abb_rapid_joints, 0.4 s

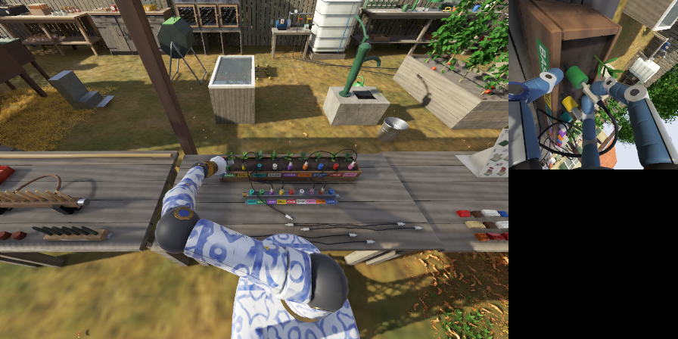R joints -79 73 -57 87 5 23 75, 616 291 140, 72 -31 -62, 59 -19 79, 35, tips 0 -52 147, 10 -1 141, -13 -2 142. Torso joints 587. Base. Head 0 51. Camera 15 150 826, 63 0 -78, 0 -100 0
MoveAbsJ [-79.3,73.2,-57.0,86.6,5.2,23.5,75.1], vmax, fine, tool0;
g_MoveTo 34.5;
Set_thumb [0.0,-52.4,146.5];
Set_index [10.5,-0.7,141.1];
Set_middle [-12.8,-1.6,142.0];
Set_torso [587.0];
Set_base [0.0,0.0,0.0];
Set_head [-0.3,51.1];

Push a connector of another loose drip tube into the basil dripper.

MoveAbsJ [-79.1,73.7,-56.8,86.1,5.4,23.6,75.3], vmax, fine, tool0;
g_MoveTo 32.8;
Set_thumb [0.0,-53.8,147.3];
Set_index [-9.7,-4.0,128.9];
Set_middle [9.6,-5.6,128.3];
Set_base [-0.2,0.0,0.0];
Set_head [-0.2,51.1];
